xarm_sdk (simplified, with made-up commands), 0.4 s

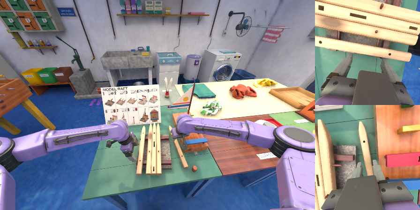R 516 -141 65, 25 5 -97, 19 -98 0, 32. L 437 111 66, -1 -24 -97, -100 3 0, 85. Base. Head -2 39. Camera 136 -3 654, 77 -3 -63, -4 -100 0
right.set_servo_cartesian([515.8, -141.1, 64.6, -179.9, -15.1, 10.7])
right.set_gripper_position(288)
left.set_servo_cartesian([437.2, 111.2, 65.5, 180.0, -14.0, -91.8])
left.set_gripper_position(766)
base.move(0.0, 0.0, 0.0)
head.move(-2.3, 39.4)

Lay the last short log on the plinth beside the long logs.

right.set_servo_cartesian([515.8, -139.2, 33.2, -179.9, -15.0, 10.7])
left.set_servo_cartesian([437.2, 111.1, 65.6, 180.0, -14.0, -91.7])
